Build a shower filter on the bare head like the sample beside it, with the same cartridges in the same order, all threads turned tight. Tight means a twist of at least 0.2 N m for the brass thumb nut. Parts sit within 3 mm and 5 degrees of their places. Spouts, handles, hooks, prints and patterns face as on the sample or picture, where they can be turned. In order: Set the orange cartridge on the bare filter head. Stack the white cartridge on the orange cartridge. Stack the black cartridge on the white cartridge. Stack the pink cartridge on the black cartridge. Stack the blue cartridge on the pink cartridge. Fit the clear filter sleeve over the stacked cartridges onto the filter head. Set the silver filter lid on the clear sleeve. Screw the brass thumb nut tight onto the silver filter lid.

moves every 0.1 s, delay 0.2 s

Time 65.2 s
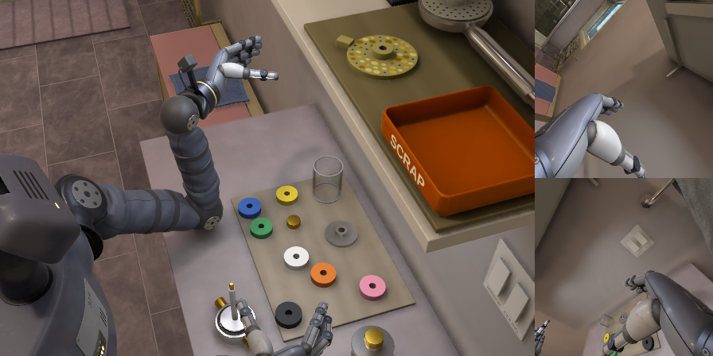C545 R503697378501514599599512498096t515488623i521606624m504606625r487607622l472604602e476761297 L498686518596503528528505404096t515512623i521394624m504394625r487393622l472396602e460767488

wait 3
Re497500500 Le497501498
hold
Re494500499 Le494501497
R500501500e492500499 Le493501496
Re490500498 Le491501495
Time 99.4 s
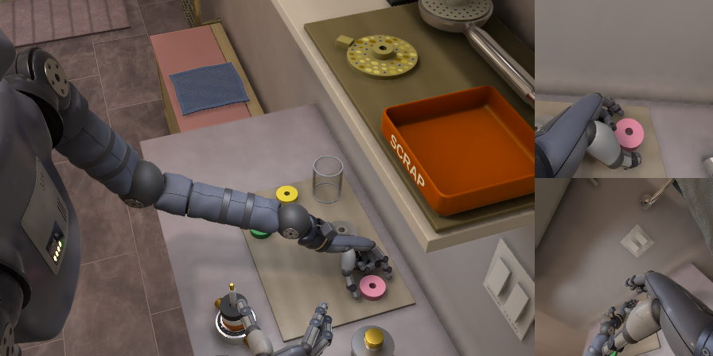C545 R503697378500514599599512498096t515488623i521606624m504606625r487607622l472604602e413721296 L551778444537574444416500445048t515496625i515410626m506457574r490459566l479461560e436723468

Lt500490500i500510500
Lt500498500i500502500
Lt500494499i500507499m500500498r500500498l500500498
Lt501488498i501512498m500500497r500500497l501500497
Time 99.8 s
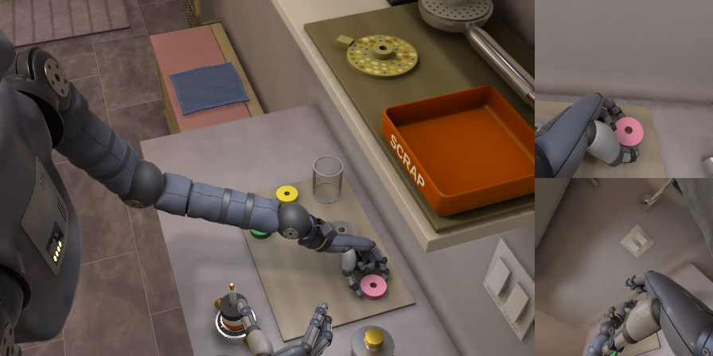C545 R503697378500514599599512498096t515488623i521606624m504606625r487607622l472604602e413721296 L551778444537575444416500445033t515486625i515421626m506457574r490459566l479461559e436723468

Lt501487498i501513498m500500497r500500497
L500499500t501485498i501515498m500500497r500500497l501499497
L500491500t501485498m500500497r500500497
L498482500500501500500m500500497l500500498
L486476498500502500500m500500497r500500497l500500498e483502513
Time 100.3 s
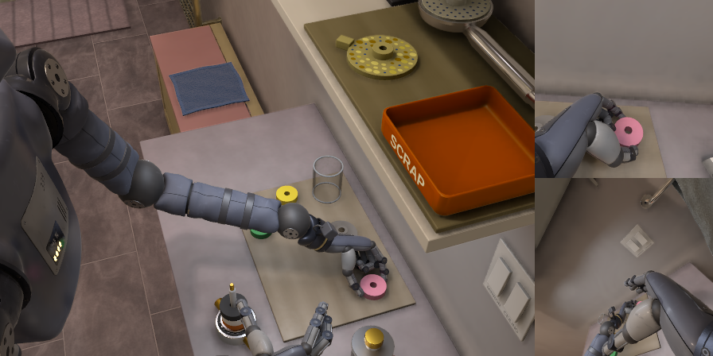C545 R503697378500514599599512498096t515488623i521606624m504606625r487607622l472604602e413721296 L551778444537575444416500445031t515485624i515422625m506457571r490460562l479461556e436723468

L472473496499503500500
L460475495499503500500m500500497r500499497l500499498
L454478495500503499500
L452480494500504500500m500500497l500499498
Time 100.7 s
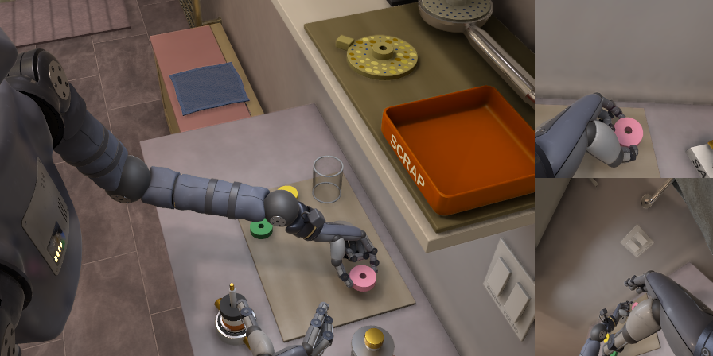C545 R503697378500514599599512498096t515488623i521606624m504606625r487607622l472604602e413721296 L543767444535574443415500448031t515485624i515423625m506457567r490460559l479460553e428724472

L452480493500504500500m500499498r499499499
L452481493500504500500
L452481494499504500500
L451481494499504500500m500499499r500499499l500499500
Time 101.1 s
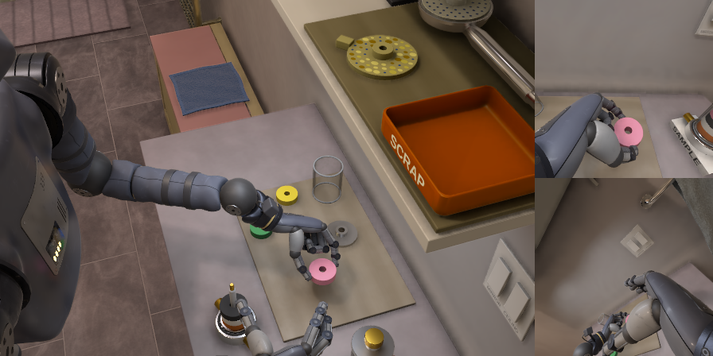C545 R503697378500514599599512498096t515488623i521606624m504606625r487607622l472604602e413721296 L524759441533575442413500451031t515485624i515423625m506456564r490459557l478459551e408725478

L451481494500504500500e458485515
L452481494500504500500e459482514
L453481494499504500500e459479512
L454482494499503500500e460477510
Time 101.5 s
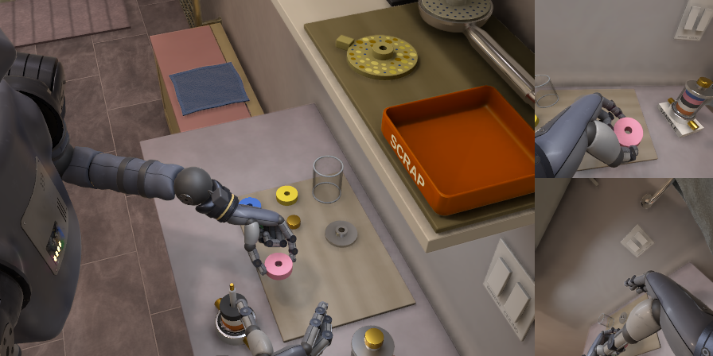C545 R503697378500514599599512498096t515488623i521606624m504606625r487607622l472604602e413721296 L499749439529575440410500457031t515485624i515423625m506455562r490457556l478458551e389720484

L458483495500503500500
L468487495500503500500
L479492497
L490497499
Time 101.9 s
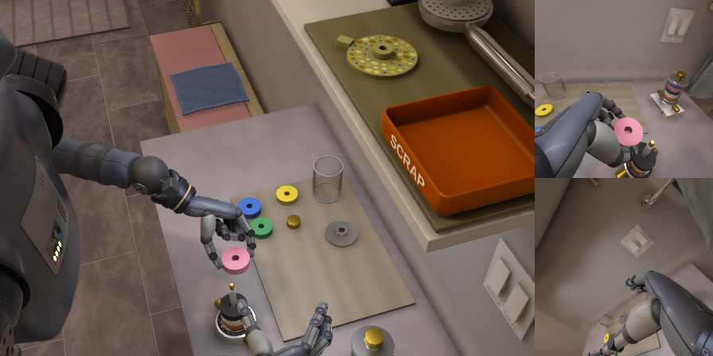C545 R503697378500514599599512498096t515488623i521606624m504606625r487607622l472604602e413721296 L480741437526574439408500461031t515485624i515423625m506455562r490457556l478458551e372711488

hold
L501500500
hold
L500500498t500485498
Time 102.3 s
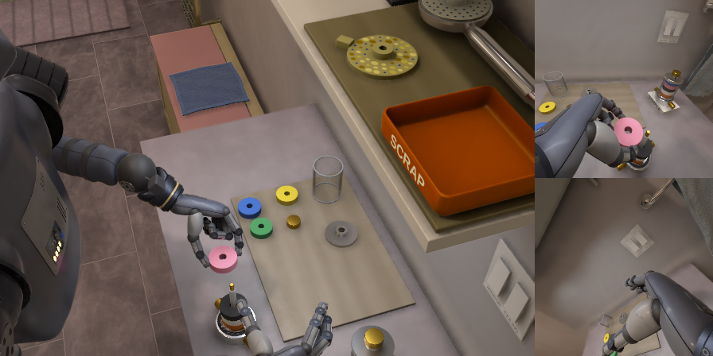C545 R503697378500514599599512498096t515488623i521606624m504606625r487607622l472604602e413721296 L476740436526574438408500462031t515485624i515423625m506455562r490457556l478458551e366707489

L503500492
L506500484
L508500478
L509501476
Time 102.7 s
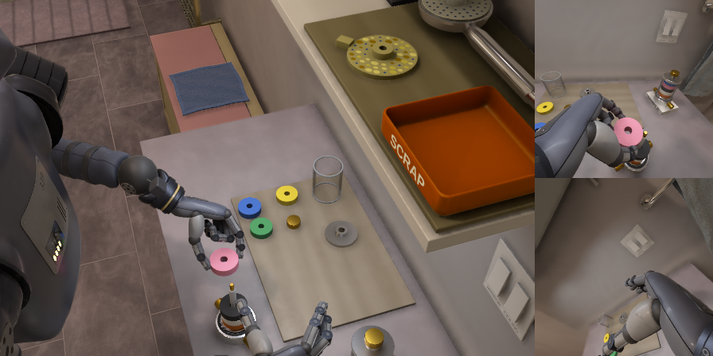C545 R503697378500514599599512498096t515488623i521606624m504606625r487607622l472604602e413721296 L477740434526574438408500462031t514485624i515423625m506455562r490457556l478458551e367708487

L507505482
L503510490
L501513497
L500515500
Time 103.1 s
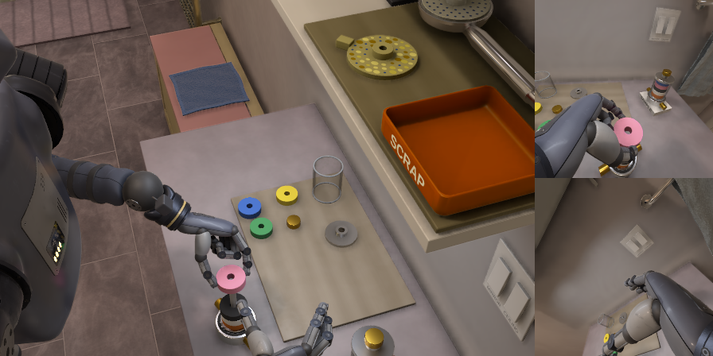C545 R503697378500514599599512498096t515488623i521606624m504606625r487607622l472604602e413721296 L480742425526574438408500462031t514485624i515423625m506455562r490457556l478458551e371716478

L500518501
L500520500
L500523500
L499524500
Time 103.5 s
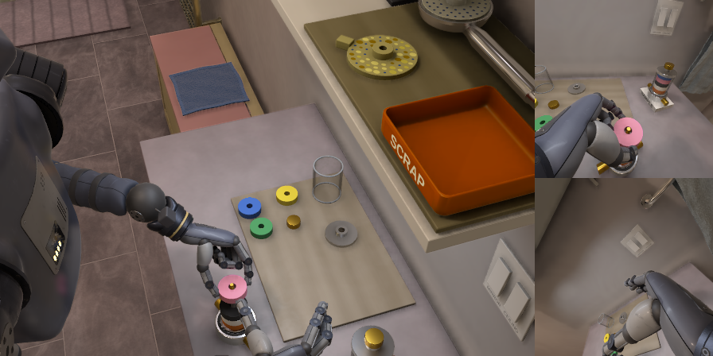C545 R503697378500514599599512498096t515488623i521606624m504606625r487607622l472604602e413721296 L480749425526574438408500462031t514485624i515423625m506455562r490457556l478458551e370716476

L499519500
L500512500
hold
L500501501
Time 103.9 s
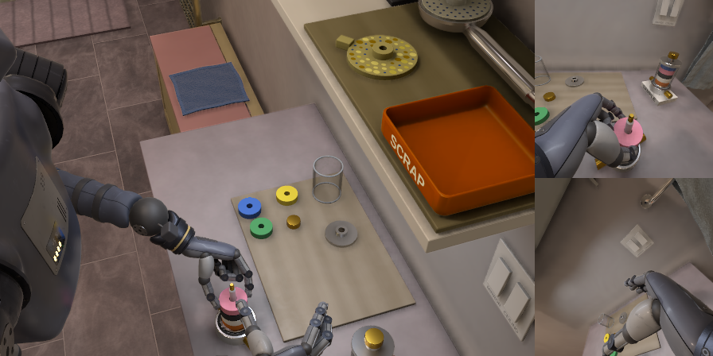C545 R503697378500514599599512498096t515488623i521606624m504606625r487607622l472604602e413721296 L480758425526574438408500462031t514485624i515423625m506455562r490457556l478458551e370717475

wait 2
Lt501489499i502511499
Lt500496500i500504500
Lt500501500i500499500
Lt500502500i500498500
L499498503t500503500i500497500
